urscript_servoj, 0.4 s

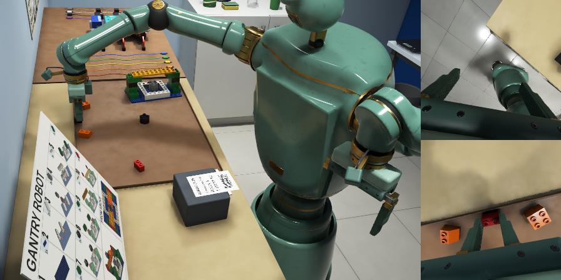R joints -59 126 50 66 135 -85 49, 582 -484 849, 0 0 -100, -34 -94 0, 31. L joints 164 79 -123 128 163 -133 103, 360 355 1037, 0 0 -100, 9 -100 0, 110. Torso joints 220. Base. Camera 943 635 1563, -52 -64 -57, -81 58 9
servoj([-1.0334, 2.2023, 0.8759, 1.1434, 2.3634, -1.4757, 0.8586]) # right
rq_move(184) # right
servoj([2.8647, 1.3867, -2.1477, 2.2327, 2.8484, -2.3148, 1.7920]) # left
rq_move(0) # left
set_torso([0.220])
set_base([0.000, 0.000, 0.0000])

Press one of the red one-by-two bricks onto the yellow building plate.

servoj([-0.6950, 1.8730, 0.7817, 1.5184, 2.2746, -1.6772, 0.9472]) # right
rq_move(207) # right
set_base([0.000, 0.000, -0.0001])
